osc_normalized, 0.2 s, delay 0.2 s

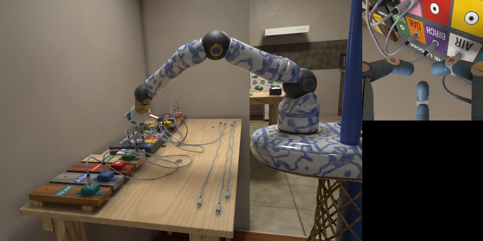R 733 -77 118, 43 -63 -65, 57 74 -35, 26, tips 0 -22 132, 18 10 133, -18 11 133. Base. Camera 248 988 395, 25 -94 -23, -97 -24 -6

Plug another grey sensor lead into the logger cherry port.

[-0.177, -0.031, 0.127, 0.007, 0.046, 0.020, 0.58, 0.000, 0.000, 0.000, 0.000, 0.000, 0.000, 0.000, 0.000, 0.000, 0.000, 0.000, 0.000]
